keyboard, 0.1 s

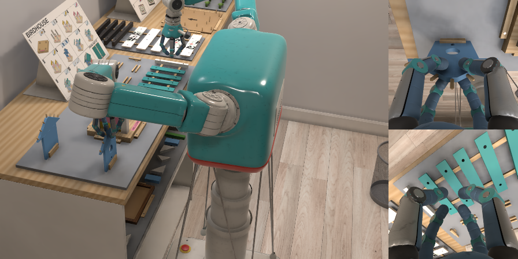R -54 940 1900, 0 100 0, -100 0 5, 24, tips 0 -19 123, 18 0 123, 0 18 123, -18 0 123. L -232 943 1342, 0 100 0, -50 0 87, 24, tips 0 19 123, 18 0 123, 0 -18 122, -18 0 123. Base. Camera 1083, 2 57 82, 100 -4 0

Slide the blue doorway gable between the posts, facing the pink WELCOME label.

R> x1 L> f1 z2
